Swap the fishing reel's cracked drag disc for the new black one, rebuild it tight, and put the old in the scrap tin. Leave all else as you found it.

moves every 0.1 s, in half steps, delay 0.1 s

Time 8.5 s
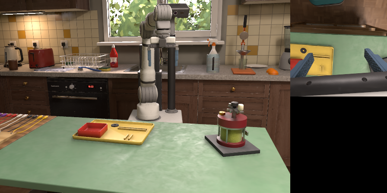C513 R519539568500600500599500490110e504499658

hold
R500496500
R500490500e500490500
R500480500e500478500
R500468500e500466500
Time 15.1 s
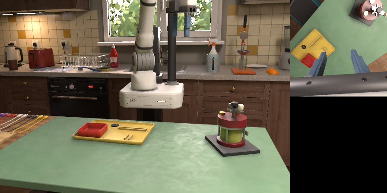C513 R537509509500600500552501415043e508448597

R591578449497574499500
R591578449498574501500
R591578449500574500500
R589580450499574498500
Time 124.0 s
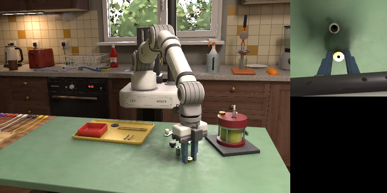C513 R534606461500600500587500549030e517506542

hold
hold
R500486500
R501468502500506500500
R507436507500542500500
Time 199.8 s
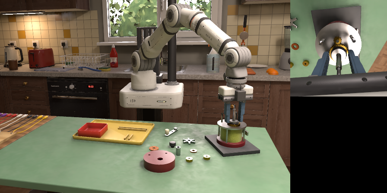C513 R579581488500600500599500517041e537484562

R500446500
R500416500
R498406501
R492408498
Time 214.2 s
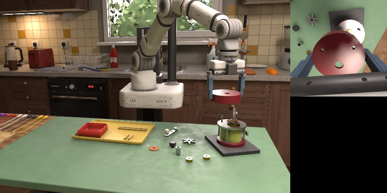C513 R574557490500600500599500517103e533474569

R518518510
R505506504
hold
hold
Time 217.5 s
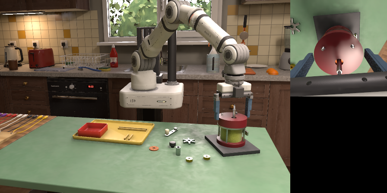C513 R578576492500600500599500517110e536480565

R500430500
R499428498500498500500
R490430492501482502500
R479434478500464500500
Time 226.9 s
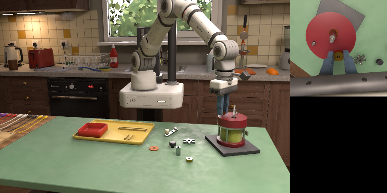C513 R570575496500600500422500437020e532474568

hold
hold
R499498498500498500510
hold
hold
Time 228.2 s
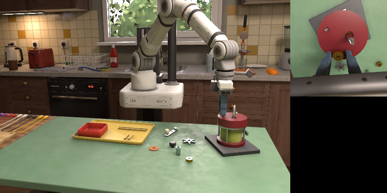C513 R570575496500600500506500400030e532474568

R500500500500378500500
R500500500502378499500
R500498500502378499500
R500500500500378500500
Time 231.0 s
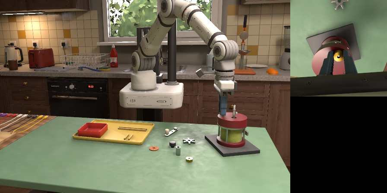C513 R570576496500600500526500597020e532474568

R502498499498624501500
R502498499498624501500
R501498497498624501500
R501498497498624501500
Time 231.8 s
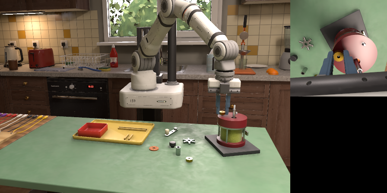C513 R570576496500600501592500461020e532474568

R499498498498624501500
R499498498498624501500
R499498498498624501500
R499498498499624503500
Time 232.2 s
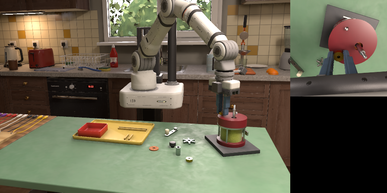C513 R570576496501600500530500405020e532474568

R499498498499622503500
R499498498499622503500
R499498498498622501500
R497498499498616501500
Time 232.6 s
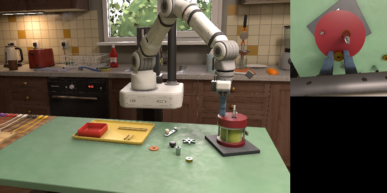C513 R570576496500600500448500415020e532474568

R497498499498576501500
hold
hold
hold
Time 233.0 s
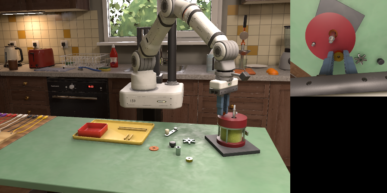C513 R570576496500600500422500437020e532474568

R498498501500500500510
hold
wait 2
R500500500
hold
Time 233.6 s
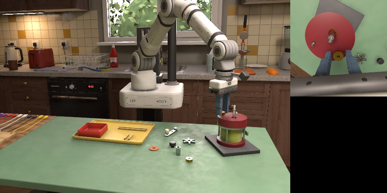C513 R570575496500600500422500437030e532474568

R500500500500474500500
R500500500500428500500
R500500500500392500500
R501500502500380500500
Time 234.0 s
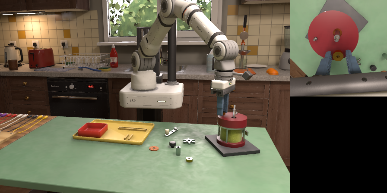C513 R570576496500600500455500411030e532474568

R501500502500378500500
R500498500500378500500
R500498500500378500500
R500500500502378499500
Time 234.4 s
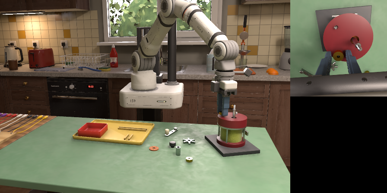C513 R570575496500600500537500407030e532474569

R500500500502378499500
R500500500500378500500
R500498500500378500500
R500498500500378500500
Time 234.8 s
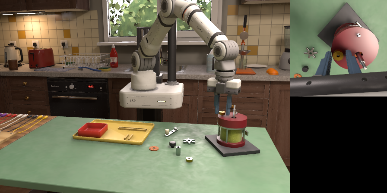C513 R570575496500600500595500467030e532474568

R500500500500378500500
R498500501500376500500
R499500503502376499500
R500500500502378499500
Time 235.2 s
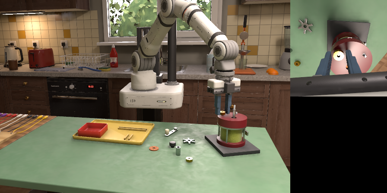C513 R570575496500600500586500551030e532474569

R500500500500378500500
R500500500500378500500
R501498502500378500500
R500500500500378500500
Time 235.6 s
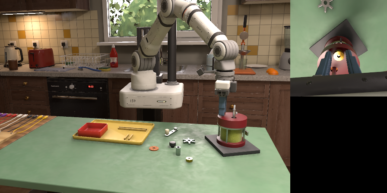C513 R570576496500600500519500598030e532474568

R500500500500378500500
R500500500500378500500
R500498500500402500470
R500498500500448500500
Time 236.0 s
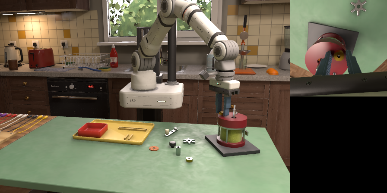C513 R570576496500600500442500582027e532474568

hold
hold
hold
hold
R502500499500526500500
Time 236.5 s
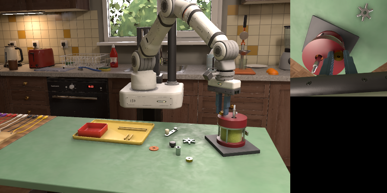C513 R570576496500600500437500578020e532474568

R502500499500570500500
R502500499500606500500
R502500499498622501500
R502500499498624501500
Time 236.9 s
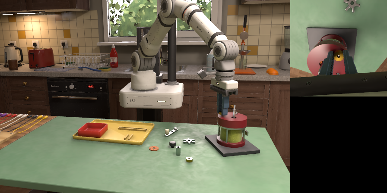C513 R570576496500600500494500600020e532474568

R502500499498624501500
R502500499500624500500
R502500499498624501500
R501500497498624501500
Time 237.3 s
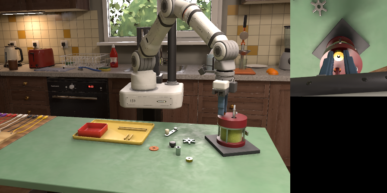C513 R570576496500600500571500570020e532474568

R501500497498624501500
R501500497498624501500
R501500497498624501500
R501500497498624501500
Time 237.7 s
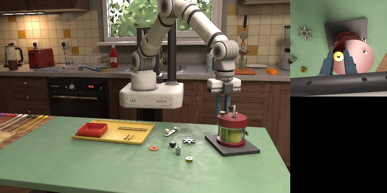C513 R570576496500600501600500492020e532474568

R501500497498624501500
R501500497498624501500
R499500498498624501500
R499500498498624501500
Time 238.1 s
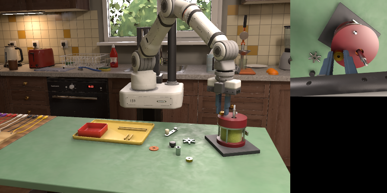C513 R570576496500600500559500419020e532474568

R499500498498624501500
R499500498498624501500
R499500498499622503500
R499500498499622503500
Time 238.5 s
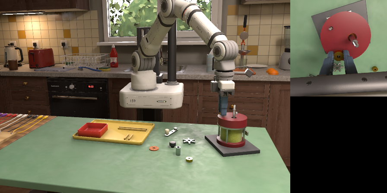C513 R570576496500600500477500403020e532474568

R499500498498622501500
R499500498498598501500
R499500498500552500500
hold
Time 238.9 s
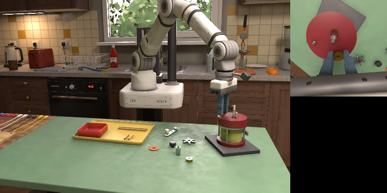C513 R570576496500600500424500435020e532474568

hold
R500500500500500500510
hold
hold
hold
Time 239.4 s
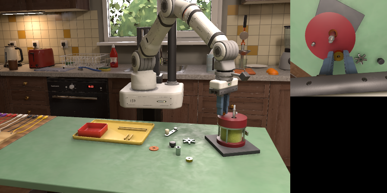C513 R570576496500600500422500437025e532474568

R500500500
hold
R500500500500492500500
R500500500500452500500
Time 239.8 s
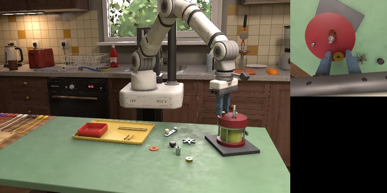C513 R570576496500600500423500436030e532474568

R500498500500408500500
R500498500500384500500
R500498500500378500500
R500500500500378500500
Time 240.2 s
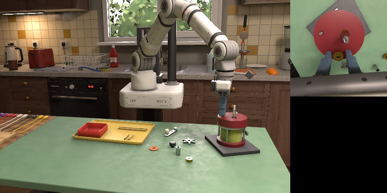C513 R570576496500600500485500401030e532474568

R500500500500378500500
R500500500502378499500
R498500501502376499500
R498500501500378500500
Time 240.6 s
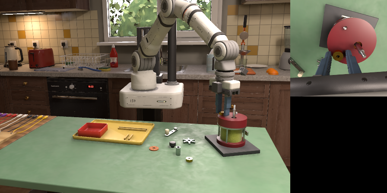C513 R570576496500600500565500424030e532474568

R501500502500378500500
R501498502500378500500
R500500500502378499500
R499500498502378499500
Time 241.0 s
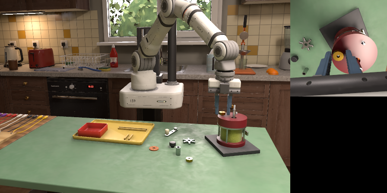C513 R570576496500600500600500499030e532474568

R500500500500378500500
R500500500500376500500
R501498502500376500500
R500500500500378500500
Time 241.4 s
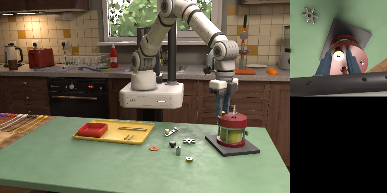C513 R570576496500600500566500575030e532474568

R500500500500378500500
R498500501500378500500
R500498500500378500500
R500498500500378500500
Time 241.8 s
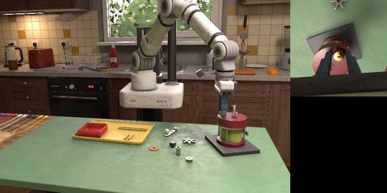C513 R570576496500600500487500599030e532474568

R500500500500386500470
R500500500500424500500
hold
hold
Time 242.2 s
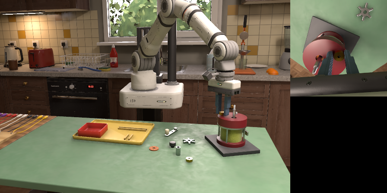C513 R570576496500600500437500577021e532474568

hold
hold
R502498499500508500500
R502500499500550500500
R502500499500594500500
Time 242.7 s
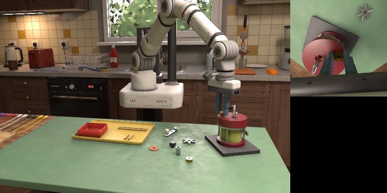C513 R570576496500600500446500584020e532474568

R502500499500622500500
R502500499500628500500
R502500499500628500500
R502500499498628501500
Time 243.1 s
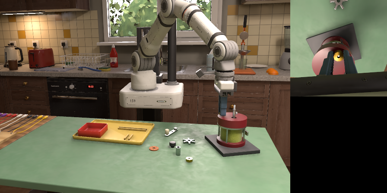C513 R570576496500600500528500596020e532474568

R502500499498628501500
R502498499498628501500
R501498497498628501500
R501500497498628501500
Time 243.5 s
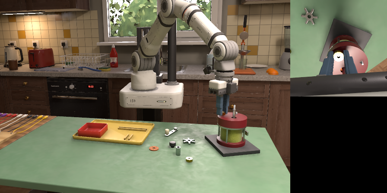C513 R570576496500600500592500540020e532474568

R501500497498628501500
R501500497498628501500
R501500497498628501500
R501498497498628501500
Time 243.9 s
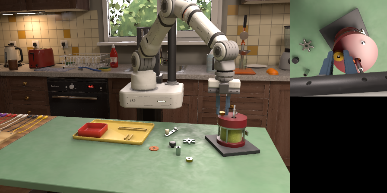C513 R570576496500600500589500455020e532474568

R499500498498628501500
R499500498498628501500
R499500498498628501500
R499500498498626501500
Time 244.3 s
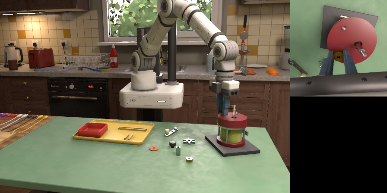C513 R570576496500600500521500402020e532474568

R499500498498626501500
R499500498500620500500
R499500498500580500500
R500500500500536500500
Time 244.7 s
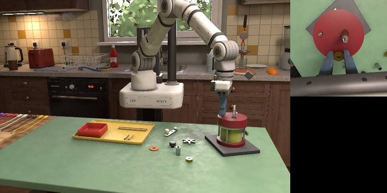C513 R570576496500600500449500414022e532474568

hold
hold
R500500500500502500510
R500500500500502500508
hold
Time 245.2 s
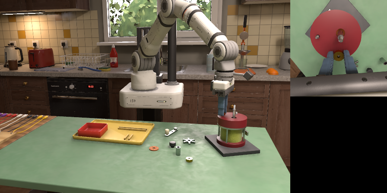C513 R570576496500600500446500416022e532474568

hold
R500498500
hold
hold
R500500500
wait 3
R500488500
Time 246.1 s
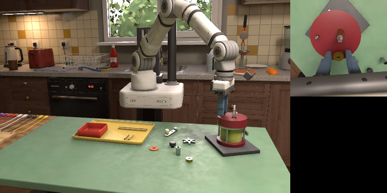C513 R570576496500600500445500416030e532474568

R499474498500494500500
R492460491500468500500
R479460482500438500500
R463478464500414500500
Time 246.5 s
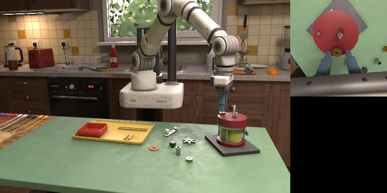C513 R569569494500600500464500407030e530472569

R449502450500398500500
R441526441500388500500
R438538440500382500500
R439544442500380500500
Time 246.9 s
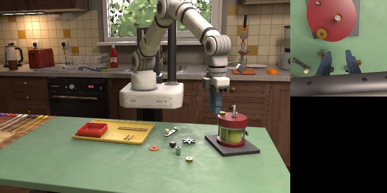C513 R557573483500600500538500408030e526477562

R440548443500378500500
R443552444500378500500
R444552446500378500500
R444554446500380500500
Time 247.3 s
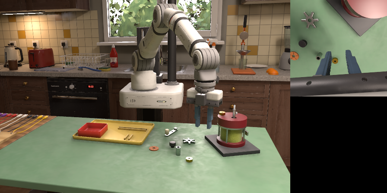C513 R545583472500600500595500468030e521487553

R445554447500382500500
R451550453500392500500
R462542463500410500500
R477524479500446500500
